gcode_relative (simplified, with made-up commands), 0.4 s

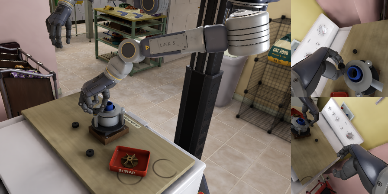R 484 -325 272, 0 0 -100, 88 47 0, 46, tips 15 17 124, 23 77 125, 6 77 125, -10 40 66, -22 39 59. L 555 0 144, 0 0 -100, -78 63 0, 17, tips 15 -31 124, 24 -63 125, 6 -63 125, -10 -43 56, -22 -42 51. Base. Camera 913 550 567, -64 -59 -49, -71 70 7

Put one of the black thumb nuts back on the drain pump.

T1 G91 G1 X-0.2 Y0.3 Z0.1 A0.0 B0.0 C0.0 S46.0
T2 G91 G1 X0.8 Y-0.1 Z1.0 A0.3 B-0.2 C-27.1 S2.3
